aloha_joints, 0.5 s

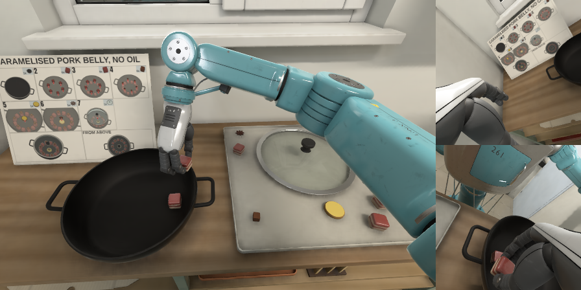R joints 102 25 -75 78 113 -96 -75, 533 -101 109, 8 -11 -99, -67 73 -14, 24, tips 15 27 124, 21 65 126, 4 66 125. L joints 83 70 -12 134 90 -115 51, 410 330 264, 0 1 -100, -100 0 0, 96, tips 15 12 123, 21 -106 124, 4 -106 125. Torso joints 149. Base. Head -26 42. Camera 218 -36 436, 67 -32 -66, -43 -90 0
[1.444, 1.223, -0.211, 2.338, 1.563, -2.015, 0.887, 1.00, 0.015, 0.012, 0.123, 0.021, -0.106, 0.124, 0.004, -0.106, 0.125, 1.788, 0.439, -1.310, 1.366, 1.965, -1.684, -1.313, 0.25, 0.015, 0.027, 0.124, 0.021, 0.065, 0.126, 0.004, 0.066, 0.125, 0.149, 0.000, 0.000, 0.000, -0.447, 0.725]

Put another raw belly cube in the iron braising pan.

[1.441, 1.224, -0.210, 2.338, 1.564, -2.013, 0.886, 1.00, 0.015, 0.012, 0.123, 0.021, -0.106, 0.124, 0.004, -0.106, 0.125, 1.797, 0.197, -1.321, 0.996, 1.891, -1.647, -1.373, 0.09, 0.016, 0.040, 0.121, 0.020, 0.056, 0.123, 0.004, 0.062, 0.124, 0.149, 0.000, 0.000, 0.000, -0.444, 0.726]
